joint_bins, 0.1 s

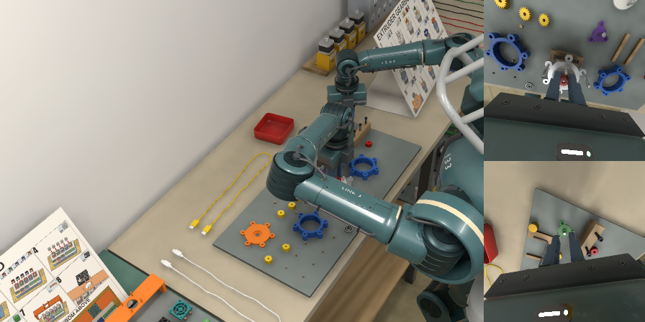R joints 90 36 -96 74 -88 84 -92, 560 -226 56, 0 0 -100, -76 -65 0, 18. L joints 104 17 -107 97 -78 76 -97, 428 19 86, 0 0 -100, 10 -100 0, 16. Torso joints 379. Base. Camera -209 940 1193, 54 -50 -68, -74 -66 -10

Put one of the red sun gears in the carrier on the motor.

128 128 128 128 128 128 128 42 128 128 128 128 128 128 128 61 128 128 128 128
